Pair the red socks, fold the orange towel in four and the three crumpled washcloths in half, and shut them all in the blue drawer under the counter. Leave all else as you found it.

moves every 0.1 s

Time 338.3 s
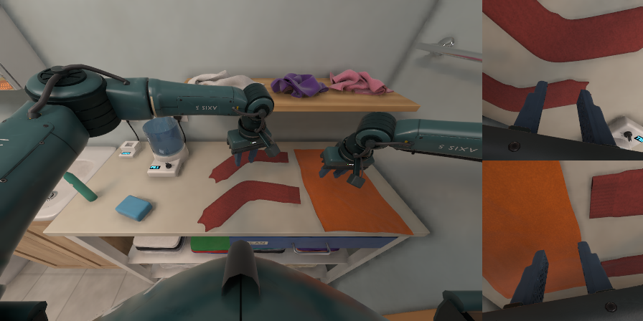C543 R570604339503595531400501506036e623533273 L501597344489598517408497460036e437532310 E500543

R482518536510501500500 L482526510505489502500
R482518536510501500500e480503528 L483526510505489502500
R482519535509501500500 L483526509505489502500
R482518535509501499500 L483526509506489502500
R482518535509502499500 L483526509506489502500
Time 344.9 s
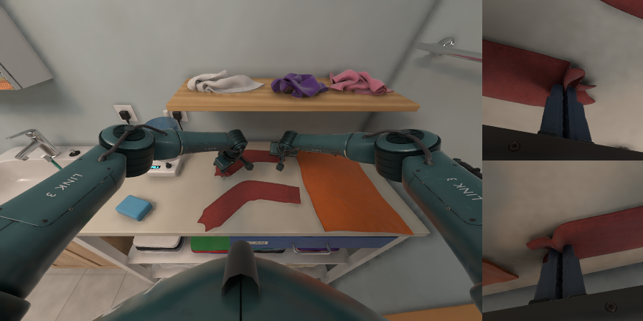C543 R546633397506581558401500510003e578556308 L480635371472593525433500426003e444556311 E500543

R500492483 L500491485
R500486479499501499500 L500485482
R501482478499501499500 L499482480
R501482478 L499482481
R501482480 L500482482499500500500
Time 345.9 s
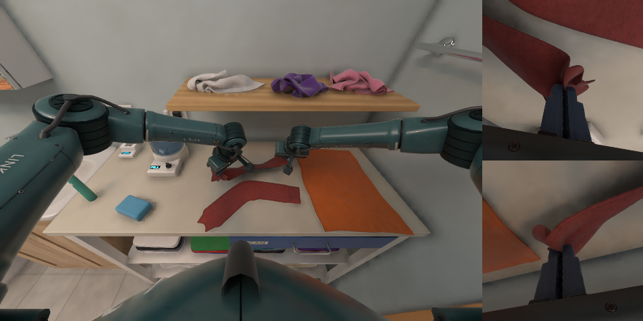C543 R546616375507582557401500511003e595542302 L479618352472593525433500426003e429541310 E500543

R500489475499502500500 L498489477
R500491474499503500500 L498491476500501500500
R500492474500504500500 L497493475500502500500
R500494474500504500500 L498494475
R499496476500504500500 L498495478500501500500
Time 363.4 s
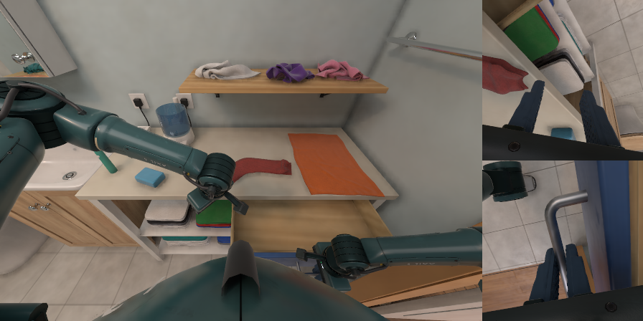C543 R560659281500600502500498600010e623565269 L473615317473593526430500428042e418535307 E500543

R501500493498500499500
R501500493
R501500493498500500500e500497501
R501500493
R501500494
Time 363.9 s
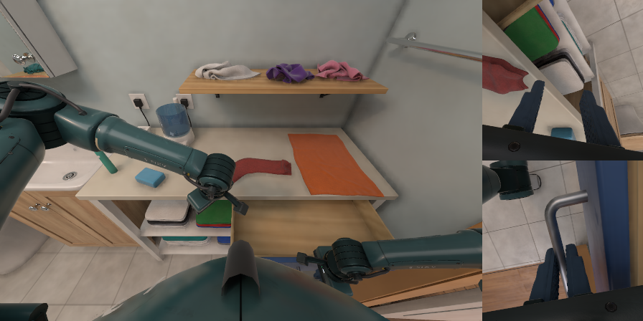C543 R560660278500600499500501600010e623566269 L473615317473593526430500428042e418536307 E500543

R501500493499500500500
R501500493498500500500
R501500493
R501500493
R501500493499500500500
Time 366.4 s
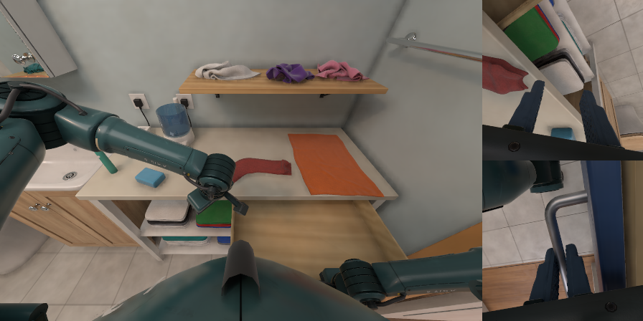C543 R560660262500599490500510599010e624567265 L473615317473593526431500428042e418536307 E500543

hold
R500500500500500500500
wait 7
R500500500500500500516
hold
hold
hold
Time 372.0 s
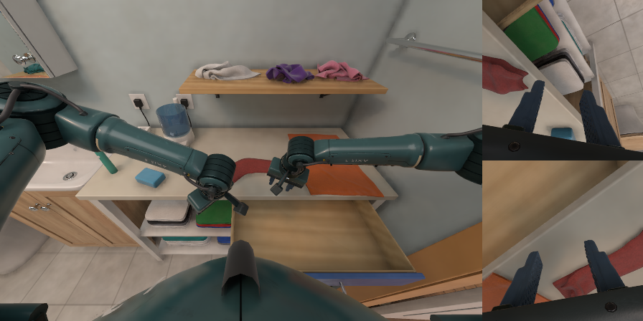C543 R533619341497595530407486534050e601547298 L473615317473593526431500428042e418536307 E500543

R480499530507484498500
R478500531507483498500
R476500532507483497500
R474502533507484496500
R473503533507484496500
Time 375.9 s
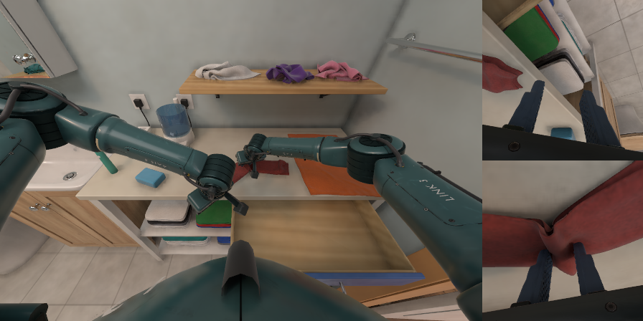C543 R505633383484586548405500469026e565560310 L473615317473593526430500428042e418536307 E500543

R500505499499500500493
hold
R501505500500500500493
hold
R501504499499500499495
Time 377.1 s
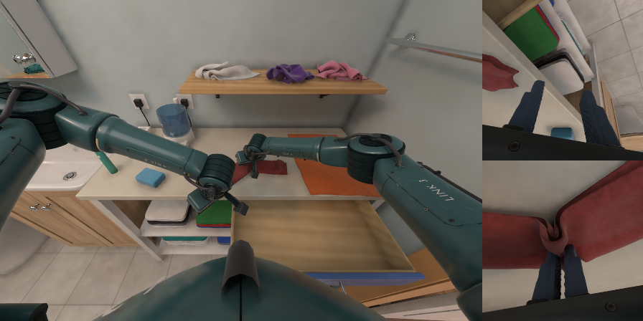C543 R505633383484586548405499468006e565560310 L473615317473593526431500428042e418536307 E500543

hold
R501504500
hold
R501505500
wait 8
R502497497
R502487495
R502475493500501500500
R502467490500501499500
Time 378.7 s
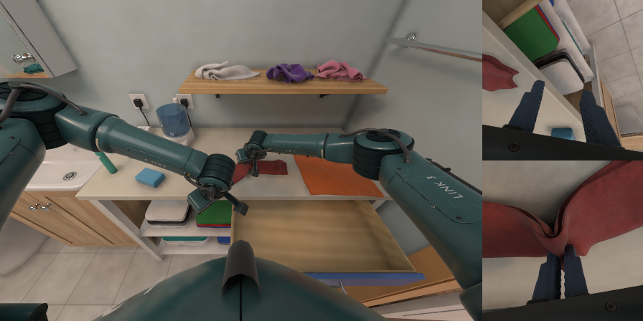C543 R506628381484587548405500469006e568556310 L473615317473593526430500428042e418536307 E500543

R503465488498501499500
R504465488496501499500
R504466487495502498500
R504466486494502498500
R504467484494502498500
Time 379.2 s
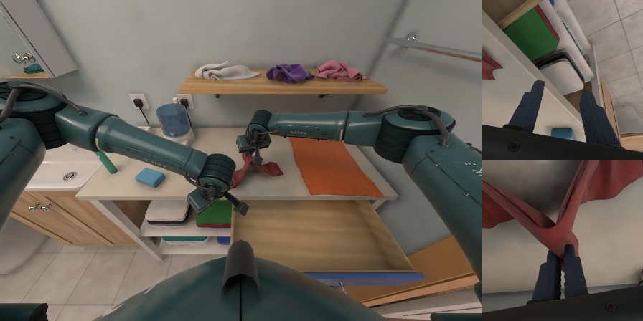C543 R507610374488590543404500472006e574545310 L473615317473593526431500428042e418536307 E500543

R505467483494502498500
R506468481494503499500
R508469480494504499500
R512472479494505499500
R515473479494506498500
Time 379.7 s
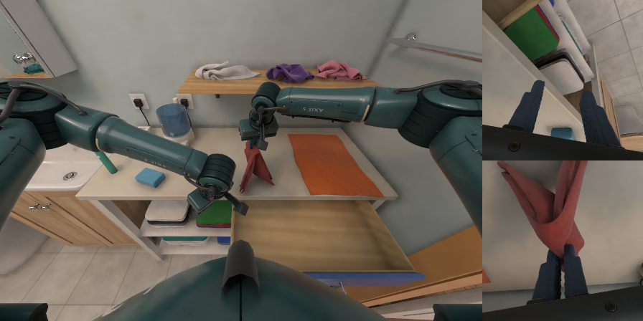C543 R511594364492594534403500477006e579535308 L473615317473593526431500428042e418536307 E500543

R519475478493506498500
R520477477493506499500
R522481476493506499500
R524485475494507499500
R525491473494507499500
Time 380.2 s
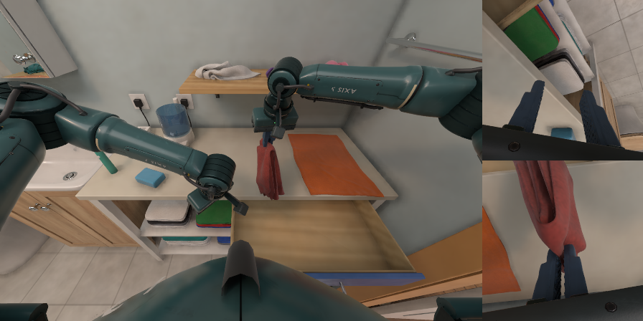C543 R522582352497597524401500488006e589529303 L473615317473593526430500428042e418536307 E500543

R525496471494507499500
R525500471495507499500
R525501471496507500500
R525502471496507500500e525498482
R525502471496507500504
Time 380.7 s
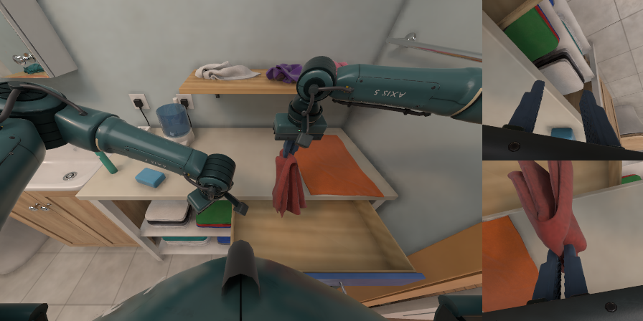C543 R535582336500599516400500501006e602528295 L473615317473593526430500428042e418536307 E500543

R525503471496507500500
R525503471496507500500
R525503471495507500500
R525503471495507500500
R524504471496507500500
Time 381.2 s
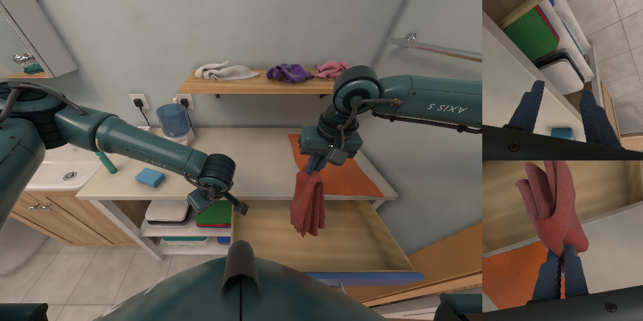C543 R548584321501600509401500513006e615530283 L473615317473593526430500428042e418536307 E500543

R524506471496507500500
R523509471496507500500
R522513472496507500500
R519520475497507500500
R517525478498506500500
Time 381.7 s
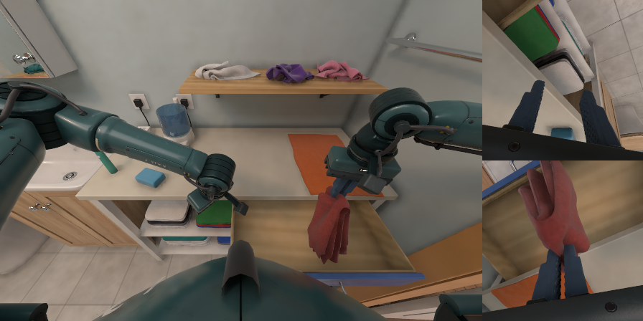C543 R560590306501600503403500525006e625535270 L473615317473593526430500428042e418536307 E500543

R514529481498505501500
R513530483498505501500e508510481
R510528485498504500500
R508524488499503500500
R506519492499502500500
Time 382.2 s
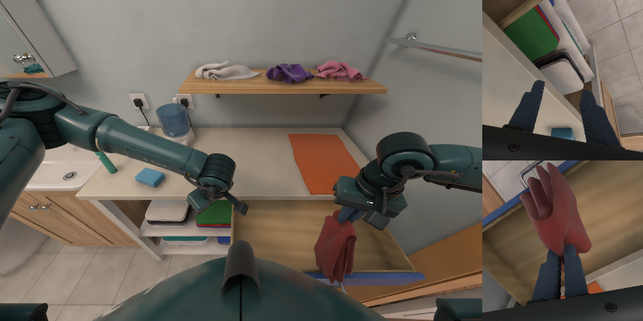C543 R566604298500600500405500533006e629541260 L473615317473593526430500428042e418536307 E500543

R504513494499502500500
R502507497
hold
hold
hold
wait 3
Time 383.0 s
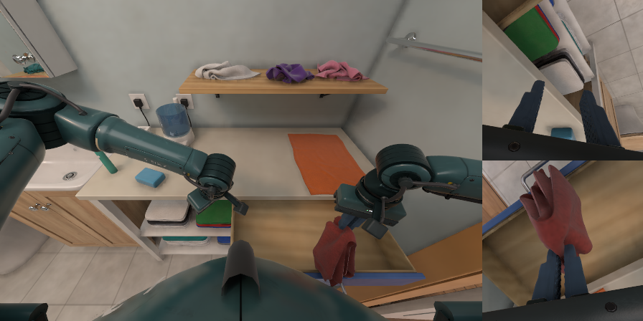C543 R567608297500600500406501534006e630542259 L473615317473593526431500428042e418536307 E500543

R500494501502499500500
R500487503503498499500
R500480506505496499500
R499477509507495498500
R499477512509493498500
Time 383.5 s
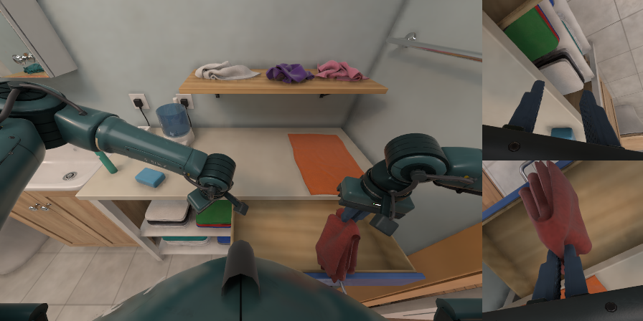C543 R567600299502600507404500529006e630541258 L473615317473593526431500428042e418536307 E500543

R500481515510492497500
R500490518511491498500
R500499519512491498500
R500507519512491498500
R500511516511492498500
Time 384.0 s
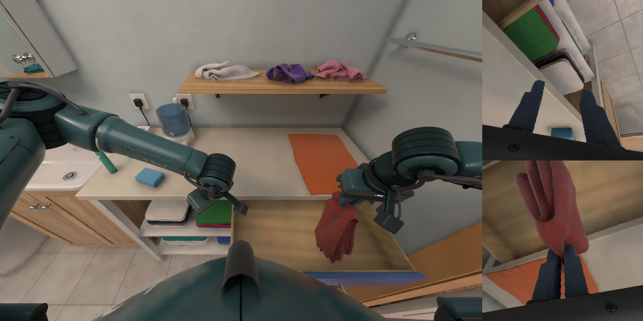C543 R567597308503596527401500514006e630541258 L473615317473593526430500428042e418536307 E500543

R500518509508495499500
R500523502504498500500
R500523498
R500520497
R500515497
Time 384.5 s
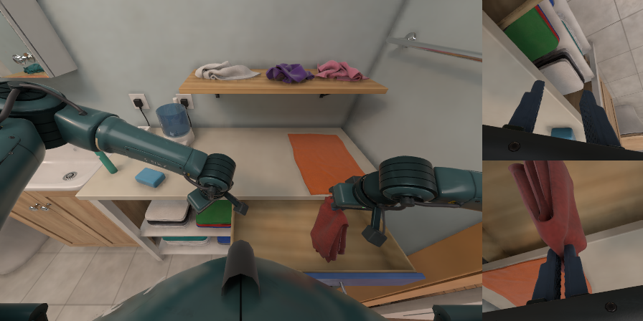C543 R567607310503594534400500509006e631544257 L473615317473593526430500428042e418536307 E500543

R500510498
R500505498
R500502500
hold
R500500500
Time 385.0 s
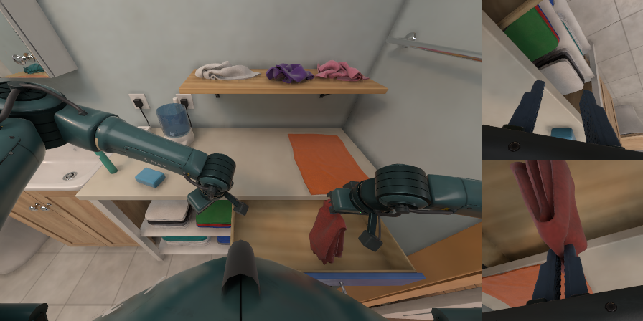C543 R567610309503594534400500509006e631545257 L473615317473593526431500428042e418536307 E500543

hold
hold
hold
hold
hold
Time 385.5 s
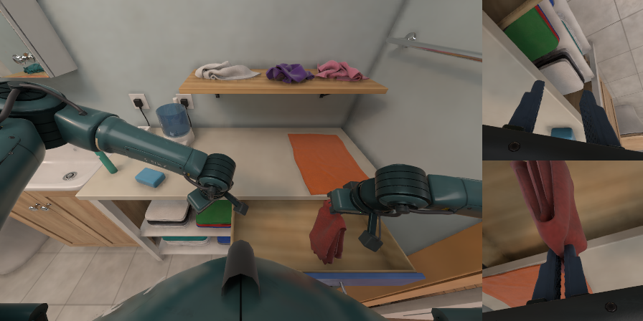C543 R567610309503594534400500509006e631545257 L473615317473593526431500428042e418536307 E500543

hold
hold
hold
R498504496500499500500e500498502
R497509493499499500500
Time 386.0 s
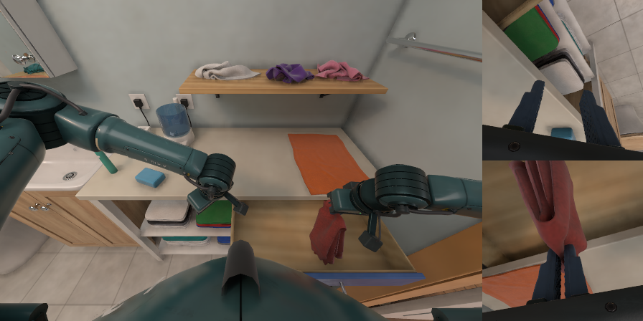C543 R566611309503594534400500509006e630545257 L473615317473593526430500428042e418536307 E500543

R497516490
R498521488498500500500
R502522489
R508522493498501500500
R515520496
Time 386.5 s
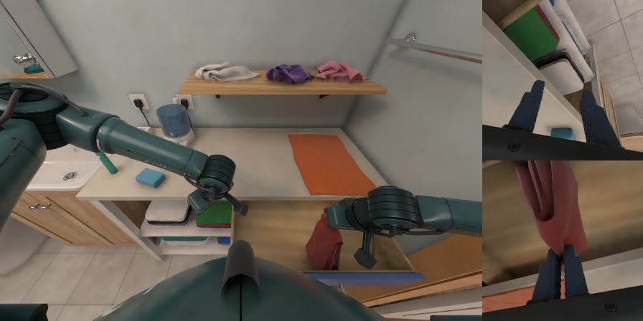C543 R567621304503595532400500509006e631548257 L473616317473593526430500428042e418536307 E500543

R518518498498501500500
R520516498
R521516498499502500500
R521515498498502500500
R520516497497503500500
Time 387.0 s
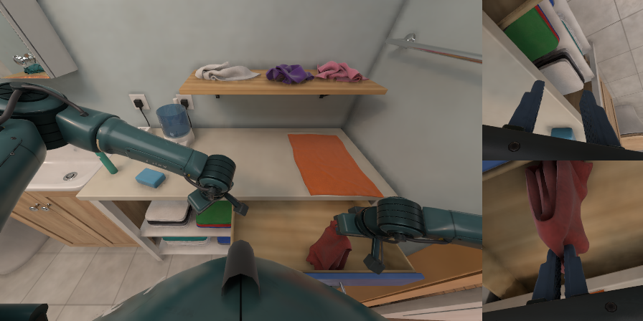C543 R577630303503596529401500512006e633549249 L473616317473593526430500428042e418536307 E500543

R520516497497503500500
R520516498497503500500
R521516498497503500500
R521516498497503500500
R520515497498503501500
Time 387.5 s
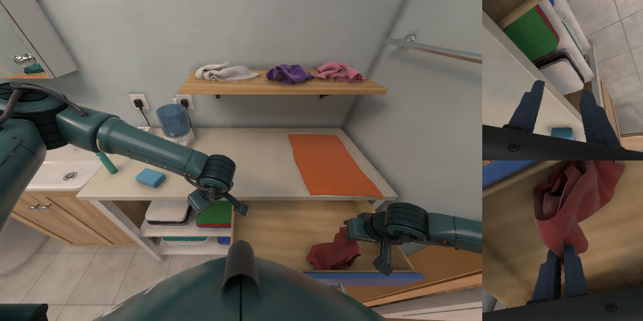C543 R588638302504597523401500517006e633549245 L473616317473593526431500428042e418536307 E500543

R520515498498503501500
R521515498497503500500
R521516498497503500500
R520516497497503500500
R520516497497503501500
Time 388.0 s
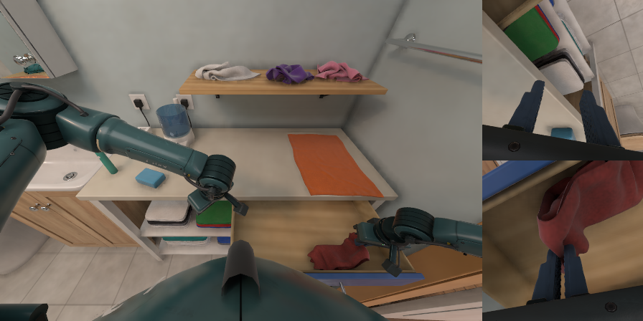C543 R598647301504598518403500523006e633549243 L473616317473593526431500428042e418536307 E500543

R519517497496504501500
R519517498496505501500
R519517498497505501500
R520517498497504501500
R519517498496504501500
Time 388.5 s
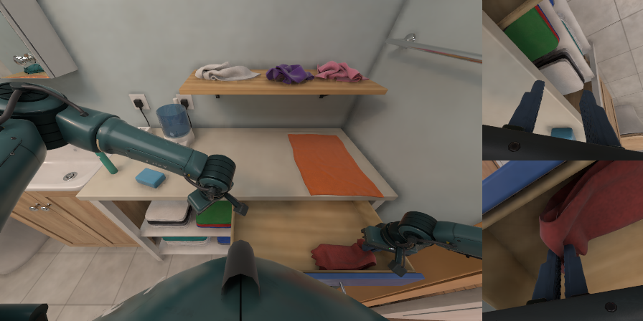C543 R609656299503599511405500530006e633551245 L473616317473593526430500428042e418536307 E500543

R518516498496505501500
R516515497497504500500
R514513498498503500500
R511510499498503500500
R508507499498502500500
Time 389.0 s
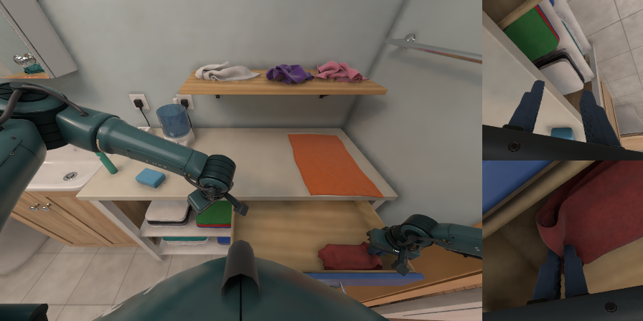C543 R616663298502600506407500536006e632553249 L473616317473593526430500428042e418536307 E500543

R504504499499501500500
hold
hold
hold
hold
R501499500500500500524
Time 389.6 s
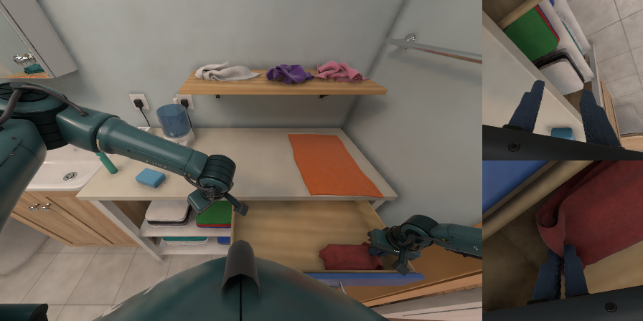C543 R617664298502600505407500537008e632553249 L473616317473593526431500428042e418536307 E500543

R501498500
R500496501
R501493500
R502485500
R502477501
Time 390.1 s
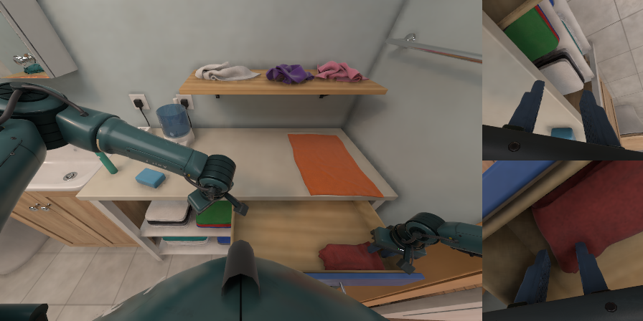C543 R618659298502600505407500537030e633552247 L473616317473593526430500428042e418536307 E500543

R501468507
R500461513
R499457520
R498456525499501500500
R498460526
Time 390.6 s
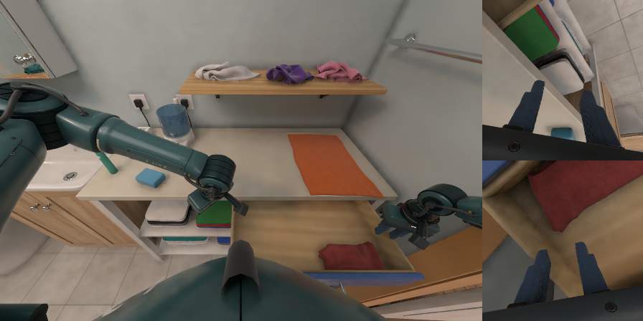C543 R617638307502600505407500537030e634548241 L473616317473593526431500428042e418536307 E500543

R499468524
R499483515
R499494506
hold
hold
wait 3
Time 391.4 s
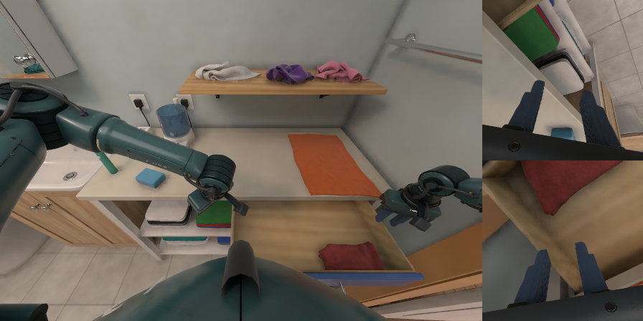C543 R617631312502600504407500537030e633548243 L473616317473593526430500428042e418536307 E500543

R500501499
hold
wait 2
R500500501
R498500503500499500500 B500500497
R496500505500498500500 B501500494
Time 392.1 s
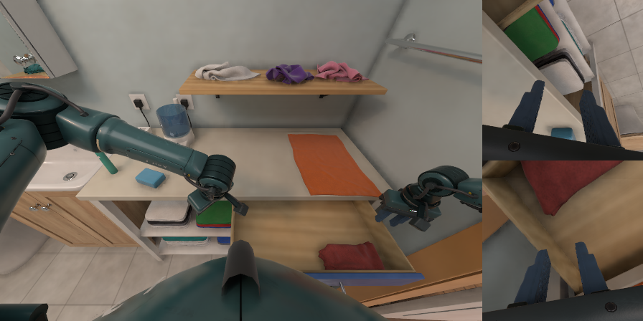C543 R617632312502600504407500537030e633548244 L473616317473593526430500428042e418536307 E500543

R494500506500498500500 B501500491
R493500508500498500500 B502500488
R491500510500497500500 B502500485
R489501511500497500500 B503500483
R487501512500496500500 B503500481
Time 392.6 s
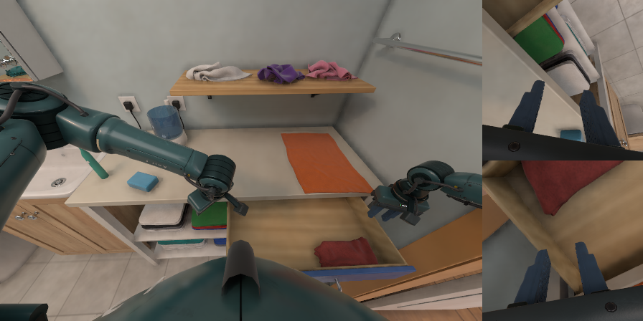C543 R613632317502600504405500532030e633548249 L473616317473593526431500428042e418536307 E500543

R485500513501496500500 B503500479
R485500514501496500500e497500516 B502500478
R484500514500495500500e495498520 B503500477
R483499515500495500500 B503500477
R483500514500495500500 B503500477
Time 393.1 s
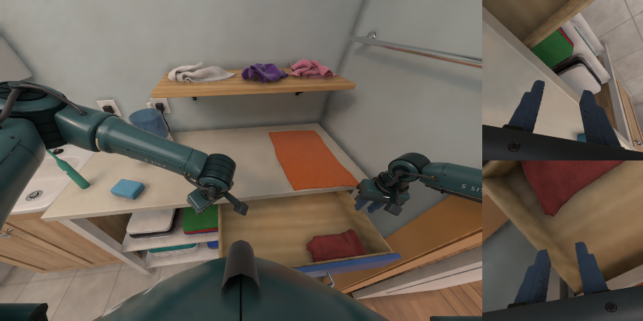C543 R605631324502600505403500524030e630548258 L473615317473593526430500428042e418536307 E500543

R484501513500496500500 B503500477
R484500512500496500500 B503500477
R484499512500496500500 B503500479
R485500511500496500500 B503500481
R487500509500496500500 B503500483
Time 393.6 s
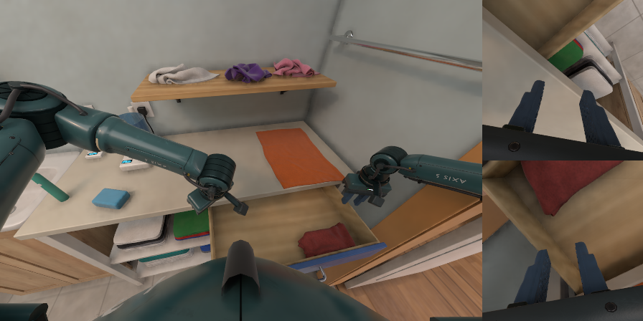C543 R596631330501600505401501517030e627548266 L473615317473593526431500428042e418536307 E500543

R489500507500497501500 B502500485
R491500506500498501500 B501500487
R493500504500498500500 B501500490
R495500503 B501500493
R497500502
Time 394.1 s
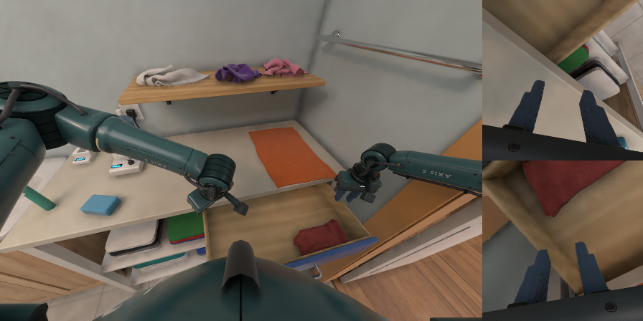C543 R592631333501600505401500513030e625549270 L473615317473593526431500428042e418536307 E500543

hold
hold
hold
R500500501500500500497 L501500501500500500493
R500497503500503499500 L504500503500497497500
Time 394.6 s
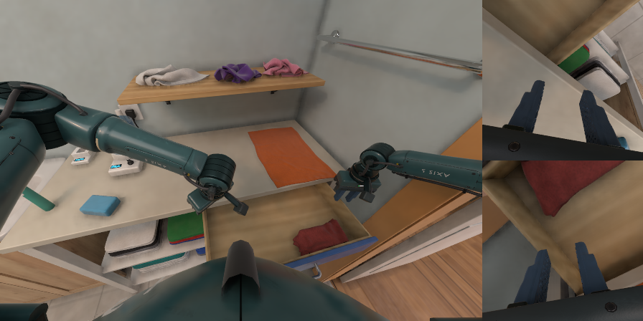C543 R592631333501600505401500513030e625549271 L473615317473593526431500428039e418536307 E500543

R501493505501506499500 L509501507500495494500
R501489509501509498500 L515501511499492491493
R502487512501512497500 L520501514499490489500
R501488514502513497500 L522501515499488487500
R502490513502513497500 L523502515499488487500
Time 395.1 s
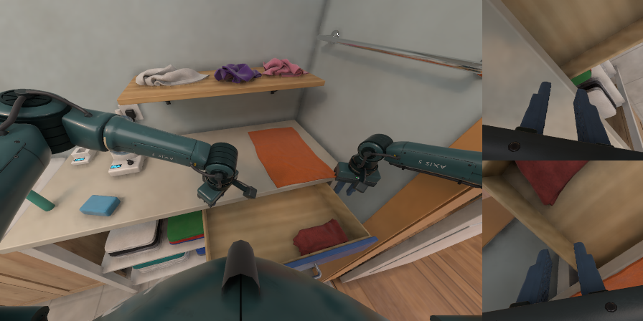C543 R592626338506600506405503530027e623547273 L481616323485597521443509418028e418539307 E500543

R502491513501513497500 L523502515500489487500
R502491514501513497500 L524502516500489487500
R503493515502513497500 L525501516500489487500
R503494515502512497500 L525502516499489487500
R503495515502512498500 L526502516499489487500
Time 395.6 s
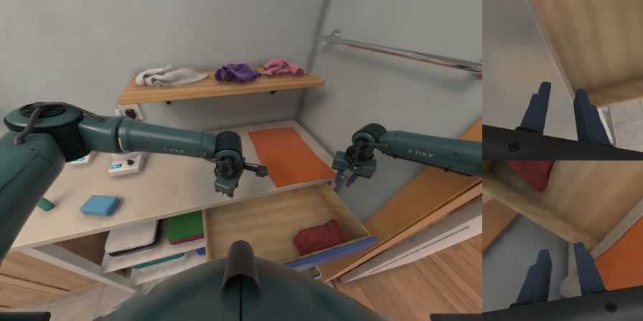C543 R594622345512599507414507551027e620547279 L494616331504598519465519408028e420545308 E500543

R502496515501513498500 L527502517499488487500
R502498515501513497500 L527502517500488487500
R503498515502513497500 L527502517500488487500
R503499515502513497500 L527502516499489488500
R503499515502513497500 L528502516499489488500
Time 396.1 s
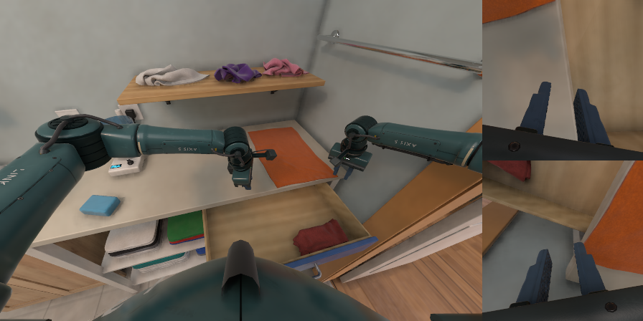C543 R595620353518598506429509570027e615547285 L508617340521596520490522403028e425551309 E500543

R503501517504514496500 L529504516497490489500
R504502518505515496500 L529506516495491489500
R504504518506515496500 L530508516494492490500
R504506518506515496500 L530510516494492490500
R504508518506515495500 L531512516494491490500
